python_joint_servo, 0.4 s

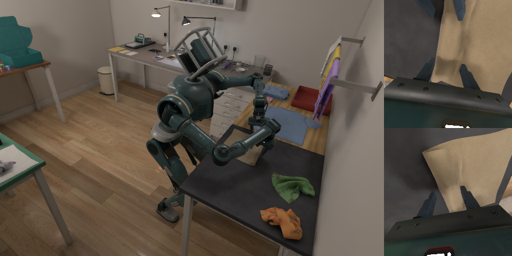R joints 69 9 -63 80 -99 102 158, 452 30 809, -20 21 -96, -98 1 21, 59. L joints 92 52 -94 124 80 -72 -18, 418 139 819, 23 -21 -95, -97 1 -24, 60. Torso joints 251. Base. Camera 576 -1011 1592, -39 73 -57, 86 50 6
right.servo_j([1.207, 0.154, -1.101, 1.392, -1.734, 1.778, 2.756])
right.gripper.move(0.059)
left.servo_j([1.608, 0.903, -1.646, 2.159, 1.400, -1.250, -0.316])
left.gripper.move(0.060)
torso.move(0.251)
base.move(0.000, 0.000, 0.000)

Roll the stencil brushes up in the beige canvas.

right.servo_j([1.189, 0.160, -1.112, 1.396, -1.746, 1.761, 2.750])
left.servo_j([1.593, 0.756, -1.612, 1.834, 1.709, -1.382, -0.510])
